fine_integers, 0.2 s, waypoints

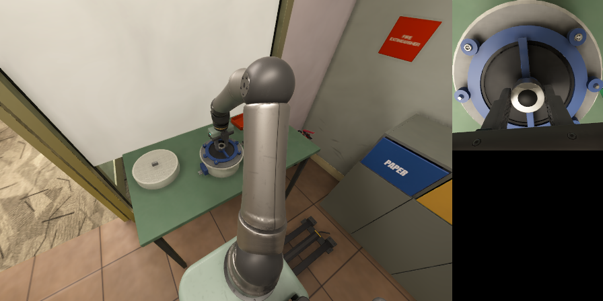R 514 -163 138, 0 0 -100, -1 -100 0, 41. Base. Camera 1 110 723, 59 -34 -73, -50 -86 0
51418,-16272,13769,31395,-94,75,4079,0,0,0

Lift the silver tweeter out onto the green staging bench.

51417,-16273,14469,31400,-102,90,3081,0,0,0
